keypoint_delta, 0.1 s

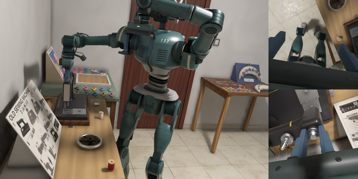R -325 391 1209, 0 100 0, 12 0 -99, 23. L 35 155 1006, 0 100 0, -89 0 46, 110. Base. Camera 641, 4 32 95, 99 -13 0

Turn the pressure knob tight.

R500500500507500489493500511 L500500500 B500500500
